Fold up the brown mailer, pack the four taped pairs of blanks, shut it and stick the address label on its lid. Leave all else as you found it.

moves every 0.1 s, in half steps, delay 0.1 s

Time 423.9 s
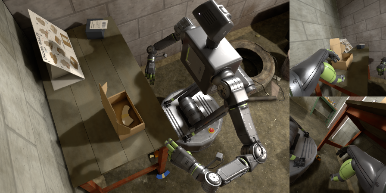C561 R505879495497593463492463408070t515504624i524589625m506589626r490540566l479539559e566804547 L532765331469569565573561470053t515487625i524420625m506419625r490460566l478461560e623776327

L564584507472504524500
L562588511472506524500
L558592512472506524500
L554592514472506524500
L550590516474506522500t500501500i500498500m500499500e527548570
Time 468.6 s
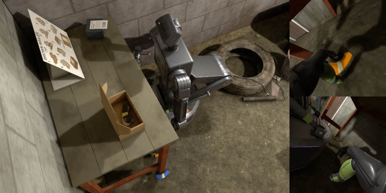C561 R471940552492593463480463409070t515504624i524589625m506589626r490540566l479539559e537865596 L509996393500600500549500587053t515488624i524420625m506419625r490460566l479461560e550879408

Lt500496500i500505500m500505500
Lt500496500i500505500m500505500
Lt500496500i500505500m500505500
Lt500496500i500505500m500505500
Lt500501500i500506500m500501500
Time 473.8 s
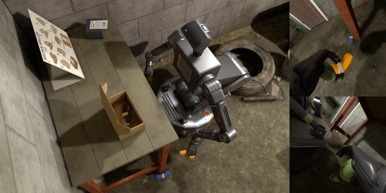C561 R501940531497593463493463408070t515504624i524589625m506589626r490540566l479539559e561865584 L575966379500600500536500593038t515481624i524429625m507428625r490458556l478458551e622857378

hold
R500498500 L500496500
R500492500e500492500 L500490500e500492500
R498482500e500482500 L500482500e500482500
R498472500e500472500 L500474500e500472502
R500464500e500464500 L498464500e500464502
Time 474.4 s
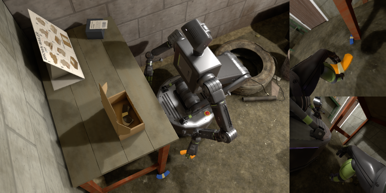C561 R501938531497593463493463408070t515504624i524589625m506589626r490540566l479539559e561861584 L576964379500600500536500593038t515481624i524429625m507428625r490458556l478458551e622854378

R500456500e502458500 L498456500e500458500
R500450500e504454502 L500450500e502452496
R500450500e504454504 L500448500e504452496
R498454500e502458502 L500454500e502456498
R500458500e500460500 L500458500e500458500
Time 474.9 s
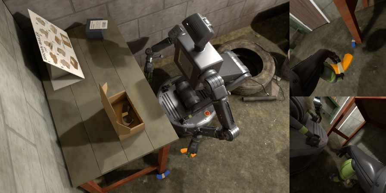C561 R501925531497593463493463408070t515504624i524589625m506589626r490540566l479539559e562849584 L575951379500600500536500593038t515481624i524429625m507428625r490458556l478458551e622841377

R500460498e500458500 L500460498e500458500
R500460498e500458500 L500458500e500458500
R498456500e502458500 L498456500e502458500
R500458500e502460500 L500458500e500460500
R500458500e502458500 L500458500e500458498
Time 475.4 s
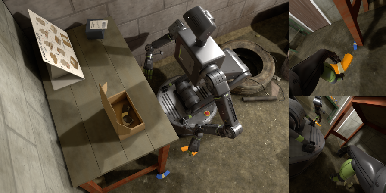C561 R501913531497593463493463408070t515504624i524589625m506589626r490540566l479539559e562838584 L575939379500600500536500593038t515481624i524429625m507428625r490458556l478458551e622830377

R500460500e500460500 L500458500e500460500
R500462500e500460500 L500460500e500460502
R500460500e500460500 L500460500e500460500
R498460500e500460500 L498460500e500460500
R498458500e500460500 L498458498e502460500
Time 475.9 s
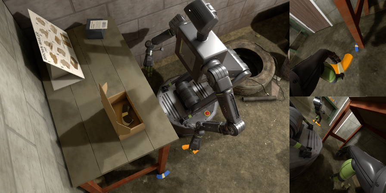C561 R501902531497593463493463408070t515504624i524589625m506589626r490540566l479539559e562826584 L576928379500600500536500593038t515481624i524429625m507428625r490458556l478458551e622819377

R500460500e500460498 L500460500e502460502
R500458500e502458500 L500458500e500458500
R500460498e500458500 L500458500e500458500
R498458500e500458500 L498458500e500458500
R498458500e500458500 L500458500e500458500
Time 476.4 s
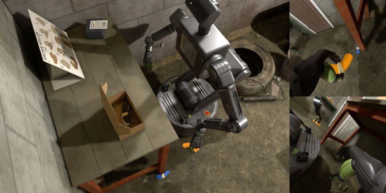C561 R501891531497593463493463408070t515504624i524589625m506589626r490540566l479539559e562815584 L576917379500600500536500593038t515481624i524429625m507428625r490458556l478458551e622807377

R498458500e502460500 L500458500e500458500
R500460500e502460500 L500458500e500460500
R500462500e500460500 L498460500e500460500
R500466500e500462498 L498464500e500462502
R498472500e498466494 L500472500e498468506
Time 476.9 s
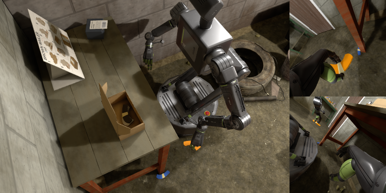C561 R501880531497593463493463408070t515504624i524589625m506589626r490540566l479539559e561804584 L575906379500600500536500593038t515481624i524429625m507428625r490458556l478458551e622796377

R498480498e498476496 L500480500e498478504
R498490498
L498496500
hold
hold
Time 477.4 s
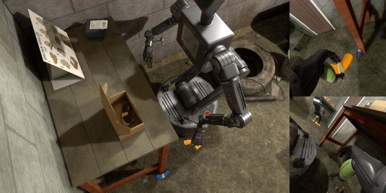C561 R501877531497593463493463408070t515504624i524589625m506589626r490540566l479539559e561801584 L575903379500600500536500593038t515481624i524429625m507428625r490458556l478458551e622794378

hold
L508462480502512490500
L514426460504526482500
L516414450504532478500
L516416454504532478500
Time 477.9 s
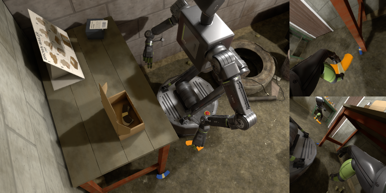C561 R501877531497593463493463408070t515504624i524589625m506589626r490540566l479539559e561801584 L579891373511599501550493587038t515481624i524429625m507428625r490458556l478458551e624780369

L514416458504530478500
L512418460504530478500
L512420462504530476500
L512420464504530478500
L510420468504532478500
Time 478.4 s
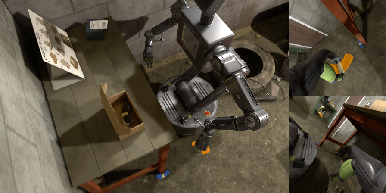C561 R501877531497593463493463408070t515504624i524589625m506589626r490540566l479539559e561801584 L583868362532595498569478568038t515481624i524429625m507428625r490458556l478458551e625755360

L508424470504532478500
L506424472504530478500
L506426476504530478500
L504428478504532476500
L504430480504532476500
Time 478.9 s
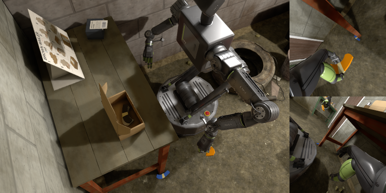C561 R501877531497593463493463408070t515504624i524589625m506589626r490540566l479539559e561801584 L586848355549586490580460545038t515481624i524429625m507428625r490458556l478458551e626734361

L504430484504530478500
L502430486504530478500e500446512
L500432488504532476500
L498434492504530478500
L498436496504528480500
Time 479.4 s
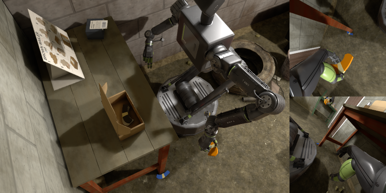C561 R501877531497593463493463408070t515504624i524589625m506589626r490540566l479539559e561801584 L588829351561576476579442520038t515481624i524429625m507428625r490458556l478458551e625720364

L496436498504524486500
L490434496502510506500
L486432494498494526500
L478428492498488536500
L468428490500486536500
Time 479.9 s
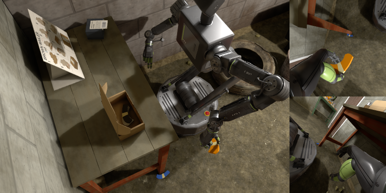C561 R501877531497593463493463408070t515504624i524589625m506589626r490540566l479539559e561801584 L584811349551582473586451515038t515481624i524429625m507428625r490458556l478458551e628702374

L458426488498486536500t500488498i500505499m499506499
L450428486498488536500
L442428486498488536500
L442432486498488532500
L462458492500492520500
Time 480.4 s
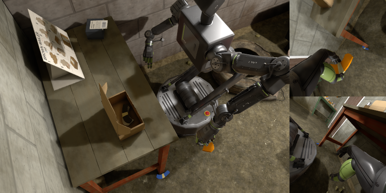C561 R501877531497593463493463408070t515504624i524589625m506589626r490540566l479539559e561801584 L570792346524594475595482526038t515481624i524429625m506428626r490458556l478458551e634694386

L486486496
hold
hold
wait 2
L496498500
hold
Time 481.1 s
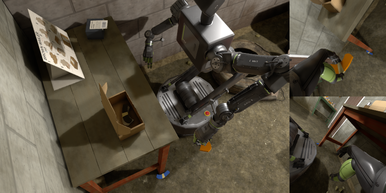C561 R501877531497593463493463408070t515504624i524589625m506589626r490540566l479539559e561801584 L568790346522595476595485528038t515481624i524429625m506428626r490458556l478458551e634694386

L496500500
hold
hold
hold
L468470494498496516500
L438440487498490530500
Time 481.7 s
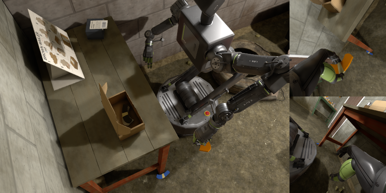C561 R501877531497593463493463408070t515504624i524589625m506589626r490540566l479539559e561801584 L567790345521595476595486528038t515481624i524429625m506428626r490458556l478458551e635694386

L424430487498488536500
L420434487498488536500
L420440487500488536500
L420444489500486536500
L420446491498486536500
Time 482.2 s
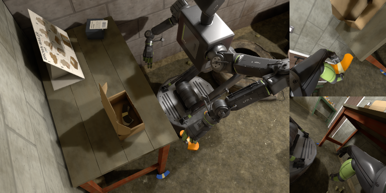C561 R501877531497593463493463408070t515504624i524589625m506589626r490540566l479539559e561801584 L546772342491597475590518539038t515481624i524429625m506428626r490458556l478458551e639703381

L422450493496488536500
L426458497498488536500
L428464501498488536500
L432470505498488536500
L436476507498488536500
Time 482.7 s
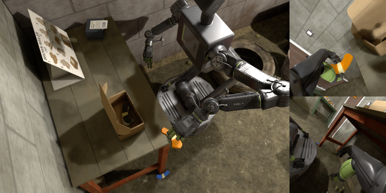C561 R501877531497593463493463408070t515504624i524589625m506589626r490540566l479539559e561801584 L525760341462588471574547548038t515481624i524429625m506428626r490458556l478458551e636725368

L444482512498486536500
L450488518498488532500
L452492528502498514500
L452498534506506492500
L450504548510512476500
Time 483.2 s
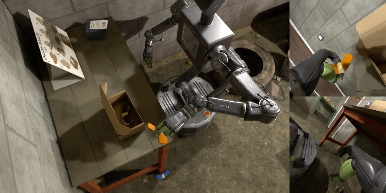C561 R501877531497593463493463408070t515504624i524589625m506589626r490540566l479539559e561801584 L510756346446578468558562553038t515481624i524429625m506428626r490458556l478458551e623742359

L445508564512514468500
L441512578512516466500
L439516585512516468500t502488498i499506499e362548489
L439518587512516468500e362526501
L439520587512516466500e366514511
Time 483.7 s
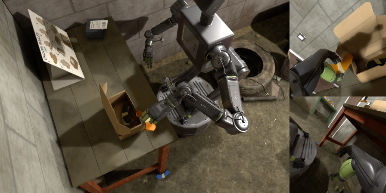C561 R501877531497593463493463408070t515504624i524589625m506589626r490540566l479539559e561801584 L496760366467593484579536550038t515481624i524429626m506428626r490458556l478458551e589758354

L439524579512516466500
L441526568512516468500
L444528552512516470500
L444530534510512474500
L430538507506506484500
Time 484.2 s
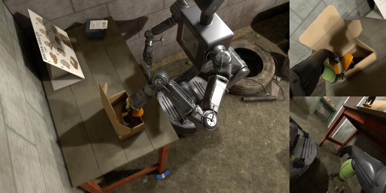C561 R501877531497593463493463408070t515504624i524589625m506589626r490540566l479539559e561801584 L481768385496600498592504539038t516481624i524429626m506428626r490458556l478458551e560759362

L420542489502502496500
L448530488
L484510494t500489498i499507499m500506498
L500500496t499494499i499505499m500504499
Lt498502502i500502501m501502501r500502510l501503508
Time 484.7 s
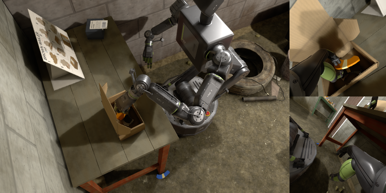C561 R501877531497593463493463408070t515504624i524589625m506589626r490540566l479539559e561801584 L468775384501600500593499537019t516469622i523436624m506434624r490458556l478458551e554761366

Lt499503502i501501501m500502502
R500498500 Lt499501502i501502501m500502502
Lt500497500i500504500m500504500
Lt500495500i500505500m500505500
Lt500495500i500505500m500505500
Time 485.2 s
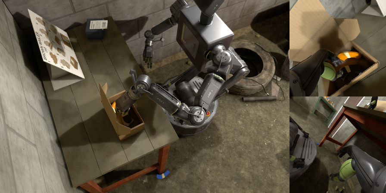C561 R501877531497593463493463408070t515504624i524589625m506589626r490540566l479539559e561801584 L468775384500600500593500537015t515469624i524440625m506439625r490460566l479461559e554761366

Lt500496500i500505500m500505500
Lt500496500i500505500m500505500
Lt500496500i500505500m500505500
Lt500496500i500504500m500505500
L498500502500502502500t500506500i500493500m500491500
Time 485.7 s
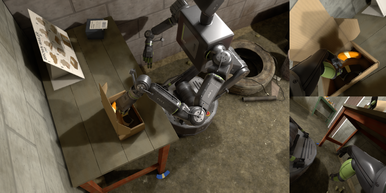C561 R501877531497593463493463408070t515504624i524589625m506589626r490540566l479539559e561801584 L468775384500600500593500537001t515462624i524447626m506446626r490460566l479461559e554761366

L488500510496512510500t500519500i501479500m500478500
L478500518492520520500
L476504520490524524500i500485500m500488500
L478508518490524524500
L478508516490524526500
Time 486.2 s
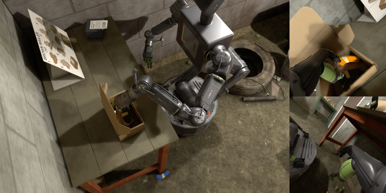C561 R501877531497593463493463408070t515504624i524589625m506589626r490540566l479539559e561801584 L463775388485599495596515523039t515480624i524427626m506426626r490460566l479461559e557765365

L478510512490524526500
L482510510490524524500
L482512508490522522500
L482514506494516518500
L482518504496512512500
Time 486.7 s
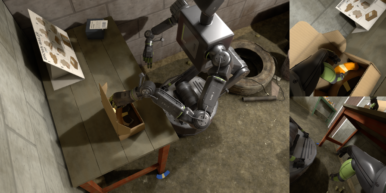C561 R501877531497593463493463408070t515504624i524589625m506589626r490540566l479539559e561801584 L457778391463592491593537499040t515481624i524426626m506426626r490460566l479461559e562771365

L480522502498508504500
L482524500500504500500
L488526500502504500500
L492524498
L496522500500500498500
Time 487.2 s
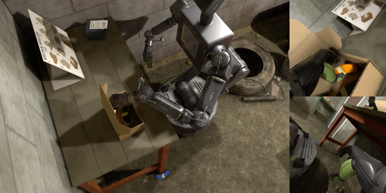C561 R501877531497593463493463408070t515504624i524589625m506589626r490540566l479539559e561801584 L452785391459591493591540493040t515481624i524426626m506426626r490460566l479461559e561774366

L498520500500500496500
L500520500500500496500
L500516500500500496500
L500510498
L500502498
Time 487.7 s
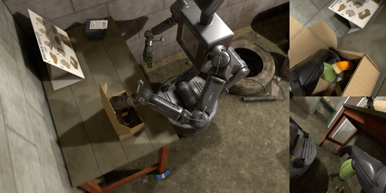C561 R501877531497593463493463408070t515504624i524589625m506589626r490540566l479539559e561801584 L452790391462592493593537493040t515481624i524426626m506426626r490460566l479461559e561775367

hold
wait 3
L502498498
hold
L502498498
hold
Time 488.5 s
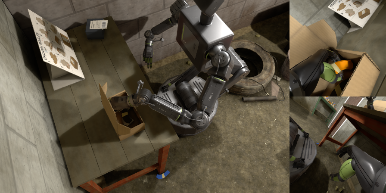C561 R501877531497593463493463408070t515504624i524589625m506589626r490540566l479539559e561801584 L452790391462592493593537494040t515481624i524426626m506426626r490460566l479461559e561775367

hold
Lt500498500i500503500m500502500
L504498500500500498500t500494500i500507500m500506500
L508496500502498496500
L510496500t500495500i500507500m500506500
L510496498502498496500t500496500m500505500
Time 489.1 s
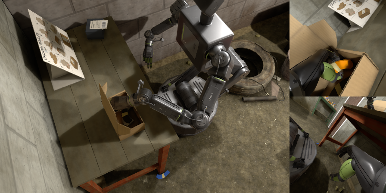C561 R501877531497593463493463408070t515504624i524589625m506589626r490540566l479539559e561801584 L453789391464593493593536495028t515475624i524433626m506432626r490460566l479461559e562775366

L510496498502498496500t500496500
L510496498502498496500t500499499i499502499m500502499
L510496498502498496500t500495499i499503499m500504499r500500499l500499499
L510496498504498496500t500498500i500500499m500501500r500501500l500499500
L510496500i500499500m500499500l500500501
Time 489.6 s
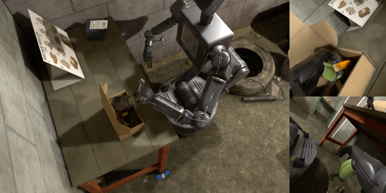C561 R501877531497593463493463408070t515504624i524589625m506589626r490540566l479539559e561801584 L456789391468594495595532497018t515470624i523437625m506437625r490460566l479461559e563774366

L510496500502498496500m500498500r500500501
hold
hold
hold
Lt500495500i500504500m500504500
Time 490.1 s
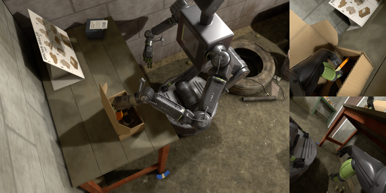C561 R501877531497593463493463408070t515504624i524589625m506589626r490540566l479539559e561801584 L458788391469595495595531498020t515471624i523436625m506435625r490460567l479461560e563773365

hold
Li500504500m500505500
Lt499496500i500504500m500505500
Lt499496500i500504500m500505500
Lt500496500i500504500m500505500
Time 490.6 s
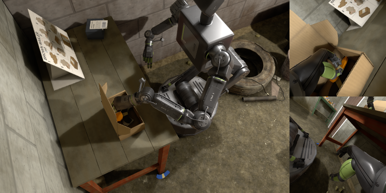C561 R501877531497593463493463408070t515504624i524589625m506589626r490540566l479539559e561801584 L458788391469595495595531498007t515464624i523442625m506443625r490460567l479461560e563773365

Lt500496500i500505500m500505500
Lt500496500i500505500m500505500
Lt500496500i500505500m500504500
Lt500498499i500501499m500501499
Lt501493498i499503499m500503499r500500498l500500498
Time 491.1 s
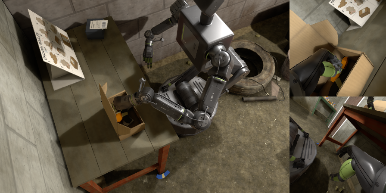C561 R501877531497593463493463408070t515504624i524589625m506589626r490540566l479539559e561801584 L458788391469595495595531498000t515459624i524448625m506449625r490460567l479461560e563773365

Lt501489496i499505498m500506497r500500497l501500497
Lt501488496r500500497
Lt500497499i500502499m500502499r500500497l501499497
Lr500500497
L500498500502496498500t500502501i500497501m500497501r500500498l500500499
L500498502504486496500t499520503i502480504m501482503r500500501l500501501
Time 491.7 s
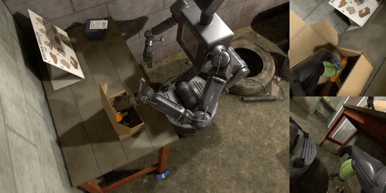C561 R501877531497593463493463408070t515504624i524589625m506589626r490540566l479539559e561801584 L458788391470595495595530499000t515458624i524448625m507449625r490460562l479460556e562773366

L500496504504480494500t500535502i502462502m501461502r500500502l500501503
L500496504504478492500t500542500i502460500m499460500
L500496504504478490500t500531498i498476498r500500502e476490508
L500500504504478490500t500521497i498486497m499485497r500500502l500500502
L498500504504478492500t500513497i498494498r500500502
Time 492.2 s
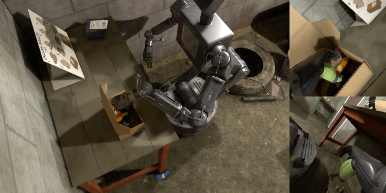C561 R501877531497593463493463408070t515504624i524589625m506589626r490540566l479539559e561801584 L458788392477597494596523518080t515501626i525406627m506406626r490460564l479461558e557772368

L500498502504478492500t500504499m500496499
L500496502504478492500t500499500
L500496504504478492500
L500496504504478492500
L500498504504478492500t500499500
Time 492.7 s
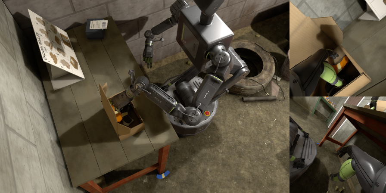C561 R501877531497593463493463408070t515504624i524589625m506589626r490540566l479539559e561801584 L458788393486599495591515539091t515507624i524401625m507400625r490460566l478461560e550771372

L500496502504478492500
L500496502504480492500
L500498502504480490500
L500498504504478490500
L500496502504482494500
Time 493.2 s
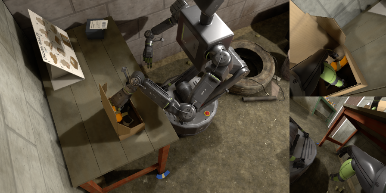C561 R501877531497593463493463408070t515504624i524589625m506589626r490540566l479539559e561801584 L458787394495600497582506557090t515506624i524401625m507400625r490460566l478461560e543769377

L500498500
hold
hold
hold
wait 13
L496512504500494498500
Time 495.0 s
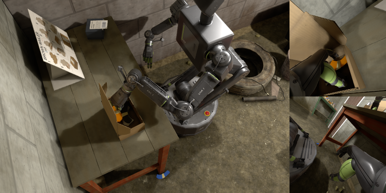C561 R501877531497593463493463408070t515504624i524589625m506589626r490540566l479539559e561801584 L458787395497600498579503561090t515506624i524401625m507400625r490460566l478461560e542769378

L490524510502488498500
L492528510502488498500
L496524504502492498500
L500522500502496498500
L500518500
